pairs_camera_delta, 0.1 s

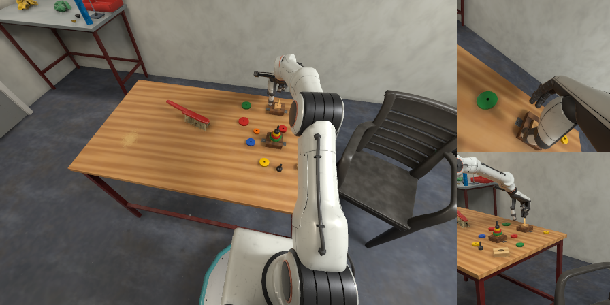R 231 -304 1059, 0 58 82, 18 -80 57, 65, tips 21 23 177, 34 110 178, 9 110 178, -14 56 92, -30 56 84. Base. Head 12 54. Camera 772, 0 -58 -81

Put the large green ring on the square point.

position x=-51 y=-5 z=+11 rotation rx=+0.0 ry=-0.1 rz=-0.2 grip=+1 thumb thumb_x=+0 thumb_y=-1 thumb_z=+0 index index_x=+0 index_y=+0 index_z=+0 middle middle_x=+0 middle_y=+0 middle_z=+0 ring ring_x=+0 ring_y=+1 ring_z=+1 little little_x=+0 little_y=+0 little_z=+0 | base forward=+0 left=+0 turn_left=+0.0
